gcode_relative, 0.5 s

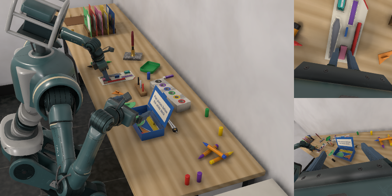R 305 -352 263, 73 62 -29, 58 -78 -23, 110. L 364 312 23, 27 1 -96, 4 -100 0, 25. Base. Camera -46 -1422 1020, 29 79 -54, 94 -35 0

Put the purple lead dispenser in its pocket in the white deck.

T2 G91 G1 X16.3 Y-4.4 Z43.3 A-0.1 B-0.5 C0.0 S29.4
